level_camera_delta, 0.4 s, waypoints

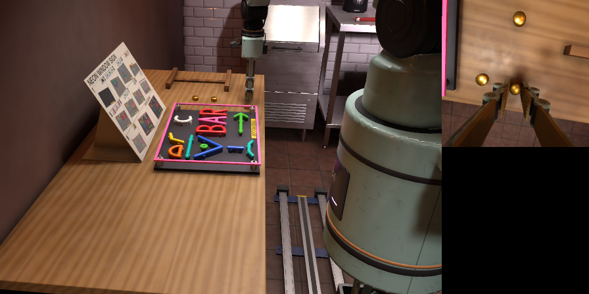R 130 655 1668, 0 100 1, 5 -1 100, 25. Base. Camera 694, 1 48 88, 100 -2 0

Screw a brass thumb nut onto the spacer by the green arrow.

R500434486500483499489 B500500500
